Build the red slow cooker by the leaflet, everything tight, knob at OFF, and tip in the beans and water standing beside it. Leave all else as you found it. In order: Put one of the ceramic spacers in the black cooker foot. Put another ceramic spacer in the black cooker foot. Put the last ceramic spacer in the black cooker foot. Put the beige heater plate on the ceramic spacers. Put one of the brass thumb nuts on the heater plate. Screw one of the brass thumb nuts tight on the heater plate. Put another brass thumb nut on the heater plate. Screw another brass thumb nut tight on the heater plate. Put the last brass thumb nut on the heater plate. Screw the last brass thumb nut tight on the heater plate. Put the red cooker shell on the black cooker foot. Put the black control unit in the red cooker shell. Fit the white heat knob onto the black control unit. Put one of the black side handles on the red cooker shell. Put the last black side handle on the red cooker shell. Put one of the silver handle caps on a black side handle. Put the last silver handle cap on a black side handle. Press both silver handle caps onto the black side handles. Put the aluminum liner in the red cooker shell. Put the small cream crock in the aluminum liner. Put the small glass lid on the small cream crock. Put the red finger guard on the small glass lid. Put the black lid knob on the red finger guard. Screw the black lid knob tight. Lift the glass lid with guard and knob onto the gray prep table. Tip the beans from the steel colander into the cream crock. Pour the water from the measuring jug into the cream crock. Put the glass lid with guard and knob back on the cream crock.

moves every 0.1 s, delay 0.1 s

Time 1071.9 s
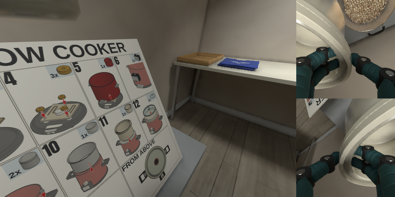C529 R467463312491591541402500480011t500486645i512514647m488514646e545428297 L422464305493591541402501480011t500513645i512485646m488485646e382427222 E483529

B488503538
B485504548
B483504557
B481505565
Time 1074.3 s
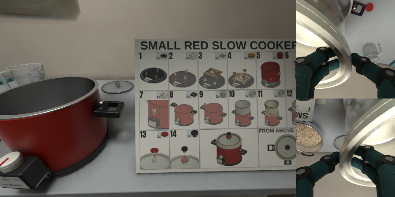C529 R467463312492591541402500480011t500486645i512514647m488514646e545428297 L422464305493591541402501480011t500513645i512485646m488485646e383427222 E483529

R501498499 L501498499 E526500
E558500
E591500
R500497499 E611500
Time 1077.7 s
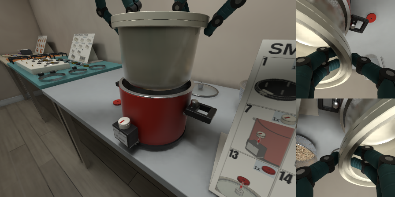C529 R523497313516590539410497543011t500485645i512513647m488513646e582445260 L483497334518590539410499543011t500514645i512485646m488486646e400438296 E520529

R499504499 L501504499
R500504499 L501504499
R500504499 L501504499
R499504499 L501504498
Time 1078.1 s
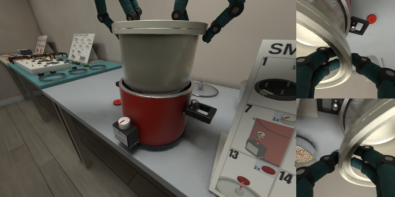C529 R523499313516591539410497543011t500485645i512513647m488513646e583447260 L483499334518590539410499543011t500514645i512485646m488486646e400439297 E520529

R499503499 L500504498
R499501499
Ri500477490m500477489 L500499499
hold
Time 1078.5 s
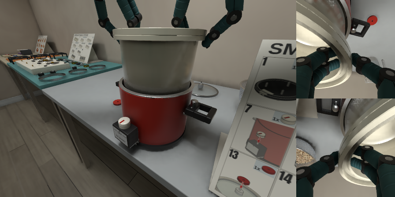C529 R523501313516591539410497543011t500485645i512513647m488513646e583448260 L483502334518590539410499543011t500514645i512485646m488486646e400440297 E520529

hold
R499507499 L500507498
R499516499 L500516498
R498523499 L500523498
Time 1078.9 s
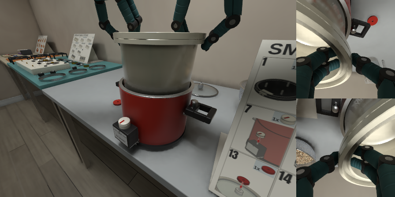C529 R523504313516590539410497543011t500485645i512513647m488513646e583449261 L483504334518590539410499543011t500514645i512485646m488486646e400440297 E520529

R499523499 L501524499
R499525499500500499500e498512503 L501525499e504509505
R499524499e498511502 L501524498e504508505
R499520499e498510502 L501520498e503508504
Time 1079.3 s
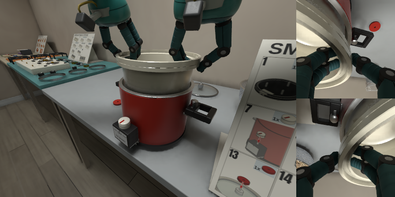C529 R523517313516591539410498543011t500485645i512513647m488513646e583456262 L483517334518590539410499543011t500514645i512485646m488486646e401446300 E520529

R499515499e498508502 L501516498e503507503
R498512499e498506502 L501512499e503505503
R498508499e498504501 L501508499e502504502
R499504499e498502501 L501504498e501502501
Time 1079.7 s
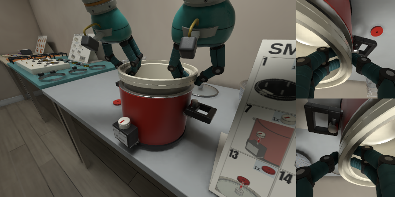C529 R523523313516591539410497543011t500485645i512513647m488513646e583459262 L483523334517590539410499543011t500514645i512486646m488486646e402448301 E520529

Re499499501 Le501499500
L501498498
hold
R499498500500500500500t500523489i500483493m500483492 L501499499500500500500t500478489i500518493m500517493
Rt500508497i500494498m500494498 Lt500492497i500506498m500506498
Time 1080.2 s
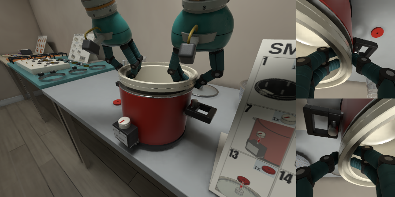C529 R523524313516591539410497543011t500485645i512513647m488513646e583460262 L483524334518590539410499543011t500514645i512486646m488486646e402449301 E520529

Rt500499500i500501500m500501500 Lt500501500i500499500m500499500
Rt500498500i500502500m500502500 Lt500501500i500498500m500498500
Rt500498500i500503500m500503500 Lt500501499i500496500m500496500
Rt500497499i500504500m500504500 Lt500502499i500495500m500495500
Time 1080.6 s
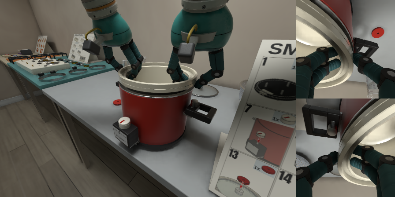C529 R523523313516591539410497543016t500481646i512515647m488515646e583460263 L483524334518590539410499543017t500518646i512484646m488485646e402449301 E520529

Rt500489499i500513500m500512500 Lt500511499i500488500m500488500
R500500500t500487499i500513499m500512500 Lt500513499i500489500
Rt500492500 Lm500492500
Rm500505500 Lt500504500
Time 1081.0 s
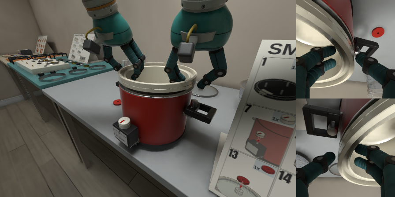C529 R523523313516591539410497543035t500472645i512524647m488524646e582460263 L483524334518590539410499543035t500527646i512475647m488475646e403449302 E520529

Ri500502500 Lt500499500
hold
Lt500499500m500499500
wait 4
R501499500
hold
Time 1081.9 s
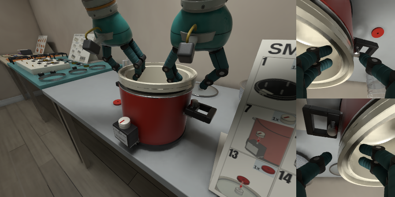C529 R523523313516591539410497543042t500469645i512529646m488528646e582460263 L483524334518590539410499543042t500530645i512471647m488471646e403449302 E520529

hold
hold
R500489500 L500490500
R500477500 L500478500
R501462499 L500465500
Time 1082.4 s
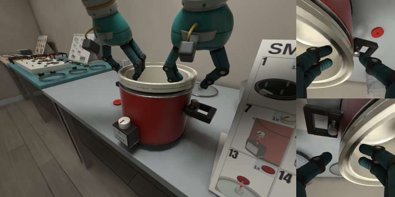C529 R523522313516591539410497543042t500469645i512529646m488528646e583459263 L483522334517590539410499543042t500530645i512471647m488471646e402448301 E520529

R503453498 L500458500
R513447494498500501500t500505499i500497500m500497500e511469488 L500455500e497479491
R525449489495500502500t500501500i500500501m500501500 L500458500t500501500i500499500m500499500e498480492
R537457484493500503500t500506499i500496500m500496500 L501466500
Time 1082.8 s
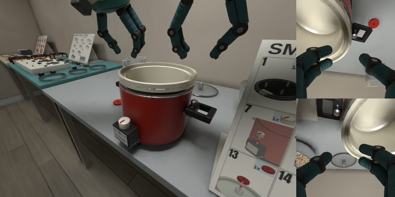C529 R527501312516591537410498543039t500472645i512528646m488527646e588446257 L483503334518590539410499543042t500530645i512471647m488471646e400439297 E520529

R546470480493500503500t500499500i500501500m500501500 L501477500
R552483477493500503500i500500499 L500488500
R555494475493500503500t500497501i500501500 L500496500
R557499474493501503500e539502458
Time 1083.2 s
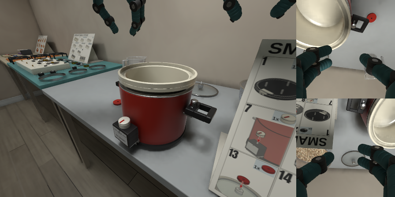C529 R544489304512595530410498543038t500472645i512528646m488527646e600443247 L483495334518590539410499543044t500531645i512470647m488470646e400437296 E520529

R557499474493501502500e534500456
R557500474492500502500e529502456
R557500474492500503500e526503455
R557500475493500503500 L500500500
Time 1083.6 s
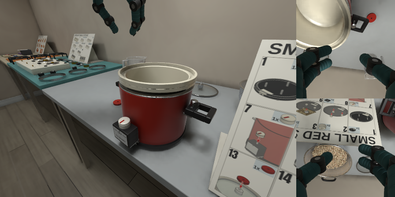C529 R568490293508598519410499544040t500471646i512528647m488528646e616445229 L483495334518590539410499543044t500531645i512470647m488470646e400437296 E520529

R557501475493500502500
R557499475493500502500
R555500475493501502500
R551503476494501502500
